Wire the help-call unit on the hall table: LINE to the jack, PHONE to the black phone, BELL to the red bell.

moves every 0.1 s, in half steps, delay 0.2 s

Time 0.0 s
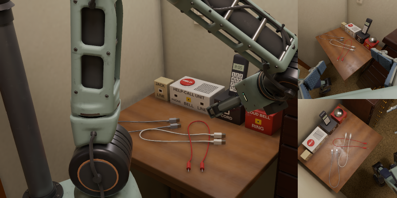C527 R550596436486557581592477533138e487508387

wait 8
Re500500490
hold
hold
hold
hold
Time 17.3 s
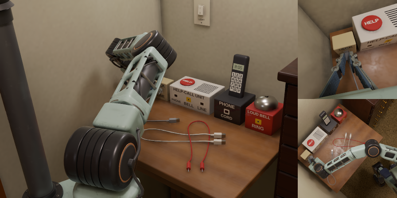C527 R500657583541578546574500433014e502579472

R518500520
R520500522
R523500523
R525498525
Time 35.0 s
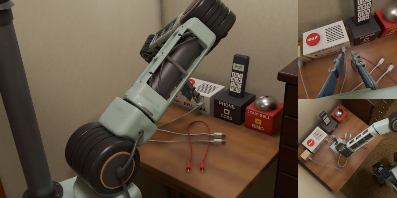C527 R532644538548580535565495424026e529548442

R501498468488536492500
R503504472486534492500
R505510474486534492500e479534540
R505514476486534492500
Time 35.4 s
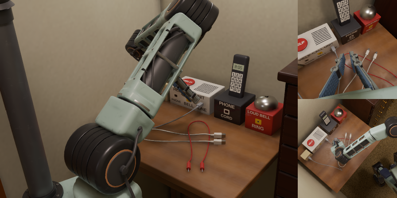C527 R531643530560579511540482410018e522550450

R511518478486534494500
R514522480486534494500
R516528482486534496500
R516532484486534496500
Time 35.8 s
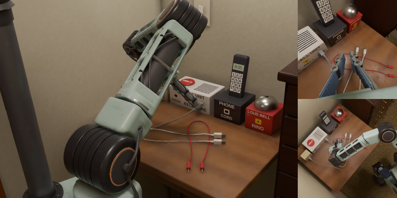C527 R533647525563576487516471405018e518559458

R518540486486532498500
R518546488486530498500
R518546490488524498500
R514540494492516498500
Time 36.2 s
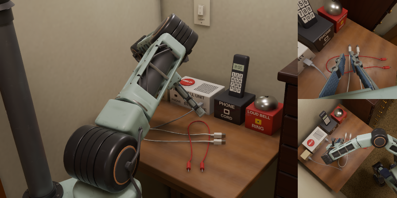C527 R537654522559574467495462408018e513573467

R508522498498508500500
hold
hold
hold
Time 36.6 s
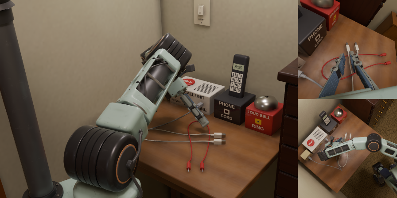C527 R539661521555571456484458411018e511581469

hold
R504500500
R508502498500502500500
R510502498
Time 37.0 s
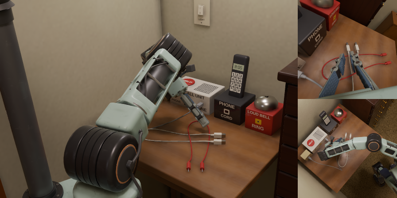C527 R539660521555572457485458411018e511580469

R510502498500502500500
R510502498500504498500
R510502498
R510502498500502500500
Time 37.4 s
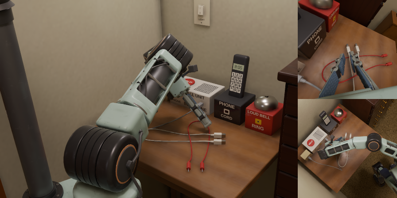C527 R542661520554571455482458411018e512582469

R510502498500504500500
R510504498
R510504498500502500500
R512502496500502500500
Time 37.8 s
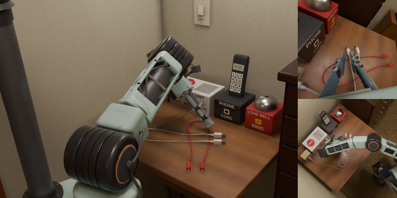C527 R544662520553571454480458411018e512583469

R510502498500504500500
R508502498
R508502498
R510504498500500498500
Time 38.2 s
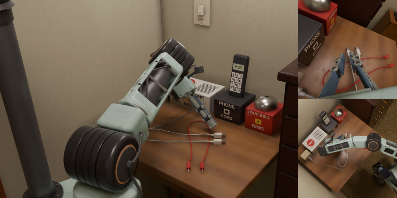C527 R545662519552571453479458412018e513584469

R510506498
R508506498
R508506496
R504506496
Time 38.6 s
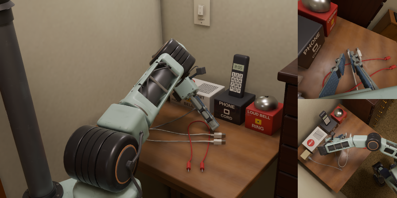C527 R548663519553571453478458412018e514584469

R502506498
R502506498
R502506498
R502506496
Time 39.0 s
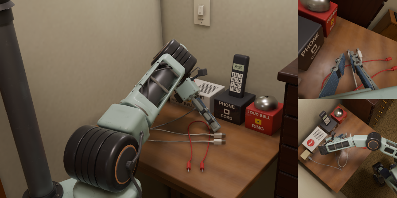C527 R548664518553571453478458412018e514585469

R502506496
R502506498
R502508498
R500500500
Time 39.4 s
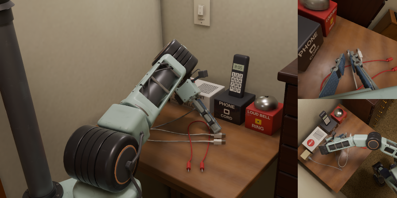C527 R549665518553571453478458412018e515585468

hold
hold
hold
hold
